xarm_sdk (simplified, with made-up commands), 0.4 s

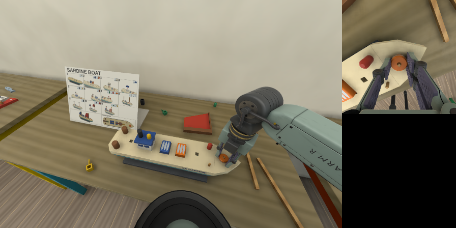R 485 -129 910, 0 0 -100, -50 -87 0, 32. Base. Head 12 44. Camera 236 17 1333, 70 15 -70, 21 -98 0
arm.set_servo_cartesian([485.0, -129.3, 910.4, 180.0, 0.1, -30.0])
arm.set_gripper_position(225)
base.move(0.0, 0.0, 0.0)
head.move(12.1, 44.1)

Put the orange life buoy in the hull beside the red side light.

arm.set_servo_cartesian([484.7, -129.3, 909.4, 180.0, 0.1, -30.0])
arm.set_gripper_position(312)
base.move(0.1, 0.1, 0.0)
